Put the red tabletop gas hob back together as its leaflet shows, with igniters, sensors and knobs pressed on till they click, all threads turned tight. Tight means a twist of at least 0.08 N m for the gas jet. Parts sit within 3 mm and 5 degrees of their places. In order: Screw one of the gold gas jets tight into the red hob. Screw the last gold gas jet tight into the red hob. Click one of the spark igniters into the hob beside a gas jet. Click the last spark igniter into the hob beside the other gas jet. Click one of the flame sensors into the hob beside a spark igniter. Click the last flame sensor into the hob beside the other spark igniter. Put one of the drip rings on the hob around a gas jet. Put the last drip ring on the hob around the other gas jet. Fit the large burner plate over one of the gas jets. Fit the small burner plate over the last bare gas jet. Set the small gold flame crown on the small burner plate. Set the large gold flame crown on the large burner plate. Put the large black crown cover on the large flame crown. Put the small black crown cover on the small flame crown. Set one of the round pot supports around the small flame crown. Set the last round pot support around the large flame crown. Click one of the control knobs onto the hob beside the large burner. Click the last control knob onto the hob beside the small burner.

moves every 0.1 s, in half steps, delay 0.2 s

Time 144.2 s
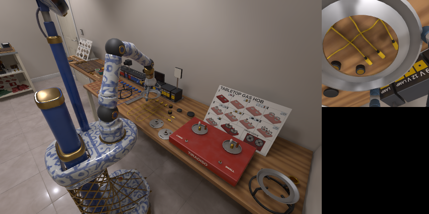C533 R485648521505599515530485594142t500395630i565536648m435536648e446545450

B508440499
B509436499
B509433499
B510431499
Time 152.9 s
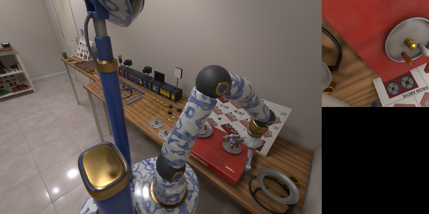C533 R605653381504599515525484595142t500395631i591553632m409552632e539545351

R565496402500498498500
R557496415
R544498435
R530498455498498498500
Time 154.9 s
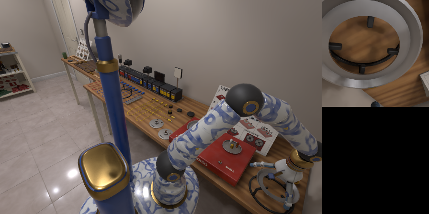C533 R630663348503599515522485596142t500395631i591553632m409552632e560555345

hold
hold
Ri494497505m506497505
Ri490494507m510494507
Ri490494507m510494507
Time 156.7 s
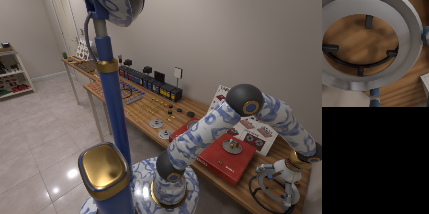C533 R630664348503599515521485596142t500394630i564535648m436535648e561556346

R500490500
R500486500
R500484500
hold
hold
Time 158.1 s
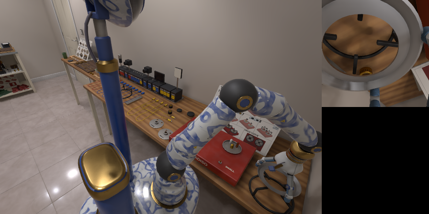C533 R628653352503599515519485597142t500394630i564535647m436536647e556552346

R455480585500480502500
R456488589500480500500
R456494589500480500500
R454498589500480502500
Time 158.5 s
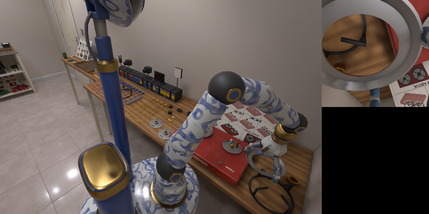C533 R620648367501599515508485599142t500394630i564535647m436536647e547548350

R454500587502480502500
R455502587502480500500
R457506585500480500500
R461508580500482502500
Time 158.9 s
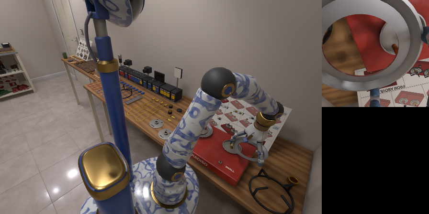C533 R610647387499599515492485599142t500394630i564535647m436536647e543546353

R468512563502486502500
R477514541502490500500
R487510524
R494506513500498500500
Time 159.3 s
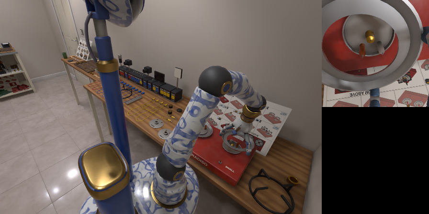C533 R603649401497599515481485597142t500394630i564535647m436536647e542547358

hold
hold
hold
R500516498
R499534496498500498500
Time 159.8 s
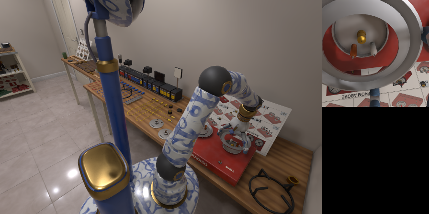C533 R601651405497599515479485597142t500394630i564535647m436536647e542547359

R499544496
R498540498498500498500
R500534500
R500526500
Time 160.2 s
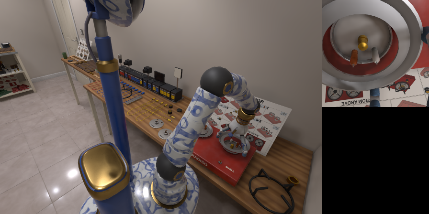C533 R601656404497599514479486597142t500394630i564535647m436536647e544549360

R500518498
R500512500
R500508500
R500506500
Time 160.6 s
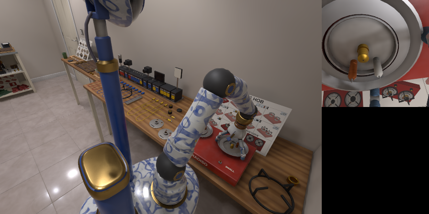C533 R600663404498599513479486597142t500394630i564535647m436536647e547550362

hold
hold
Ri492497502m508497502
R500498500t500500501i497499501m503499501
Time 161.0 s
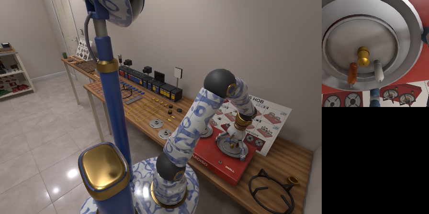C533 R600664404498599513479486597142t500394630i564536647m436536647e548551362

Rt500499499i501500500m499500500
Rt500499498i501501500m499501500
Rt500498497i501501500m499501500
R500496498t500497497i502501500m498501500
R499488496t500496497i506504499m494504499
R501480496t500497498i516510491m484510491
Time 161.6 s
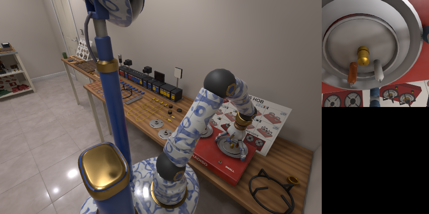C533 R600664404498599513479486597142t500393628i566537647m434537647e547551362

R501472496t500498499i525516484m475516484
R501468494i523514483m477514483
R499470496
R500476498i507504494
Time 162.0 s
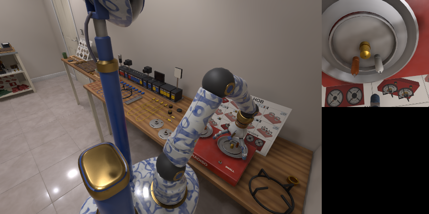C533 R601660403498599514479486597142t500391627i580546641m420546641e546549361

R500486500
hold
hold
hold
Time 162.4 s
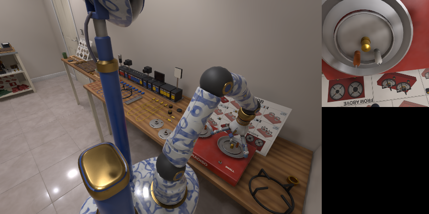C533 R601655403498599513479486597142t500390627i596555629m406554630e543548359

R481500507500514500500t500506505i494497504m506497504
R460500516498530500500t500512510i489494508m511494508
R437500523498542500500t500512509i489494507m511494508
R419500529498550500500t500511509i490494508m510494508
R398500538496556503500t500512508i491495507m509495507
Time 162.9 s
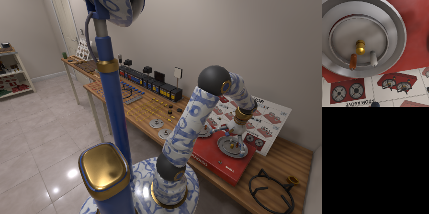C533 R597655404499599513489487598142t500396631i591552632m411551633e540547360

R385500544496556503500t500511508i490494508m511494508
R377500547496556503500t500512507i489494508m511494507
R376500550499556504500t500509504i489494505m511493504
R376498555499558504500t500509502i488493503m511493502
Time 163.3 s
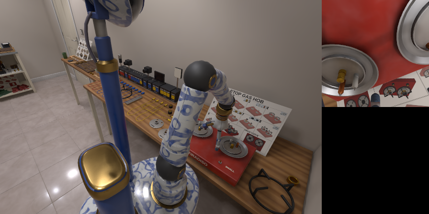C533 R577655412504599510527490596142t500411642i579546641m423545642e529543359

R379500559499558504500t500506500i490494501m510494500
R382500565499556506500t500504500i490494500m510495500
R385500570499556506500t500504500i490494500m510495500
R387500576499556506500t500508500i490494500m510494500
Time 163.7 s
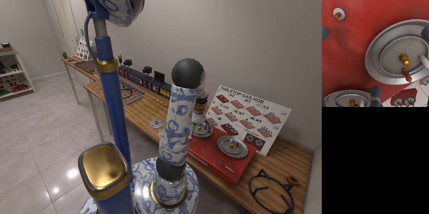C533 R551655423506600506563492577134t500422647i565537647m437536647e520542360

R392500582499556506500t500510500i490494500m510494500e472518560
R395500585499556506500t500510500i490494500m510494500
R397500589501558506500t500509500i490494500m510494500
R401504590501558506500t500509500i490494500m510494500
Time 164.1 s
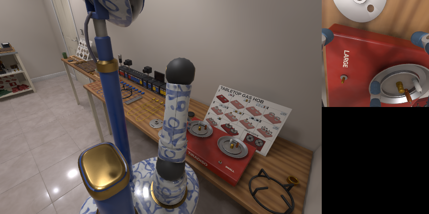C533 R528655438505600502589494546110t500431647i553530647m449530647e516545371

R405508590501556506500t500509500i490494500m510494500
R416516580501556506500t500509500i490494500m510494500
R429522568503554506500t500510500i489494500m511494500
R452528547503542506500t500510500i489494500m511494500
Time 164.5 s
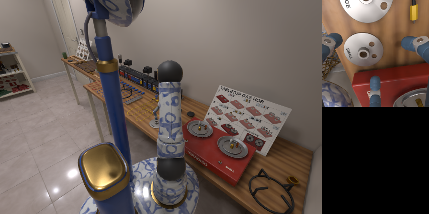C533 R507656456503600499600497506085t500442647i541523647m460523647e508552386

R474530528503528504500t500511500i490495500m505497500
R490524514502516502500t500512500i495498500m505497500
R495512509t500512500i496498500
R499504504t500512500
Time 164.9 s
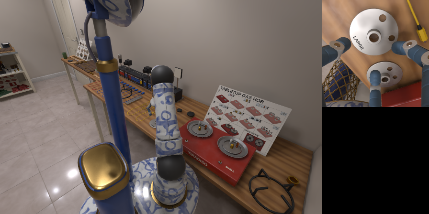C533 R495662466500600499597499476058t500455647i529517647m472516647e502560395

Rt500502499i495497499m505497499
Rt500505498i490494497m510494497
Rt500501500i500499500m501500500
Rt500507499i496498498m504498498
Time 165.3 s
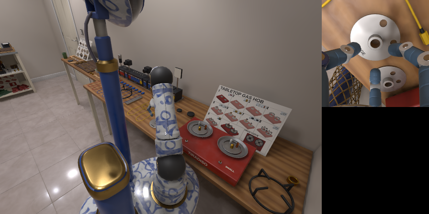C533 R494663468500600500596500473044t500468647i525515647m475514647e502561397

Rt500502501i505503501m495503501
hold
hold
hold
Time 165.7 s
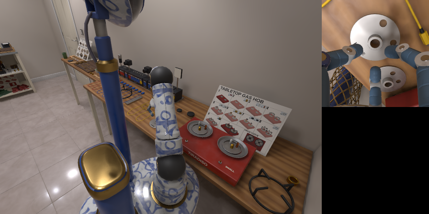C533 R495663468500600500596500473034t500472646i521512645m479512645e502561397

hold
hold
R500528498
R500554498
R498560498
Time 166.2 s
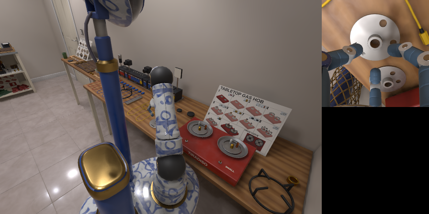C533 R495663468500600500596500473041t500471647i525514646m476514646e502561397

R500548498
R500534498
R500522500
R500510500
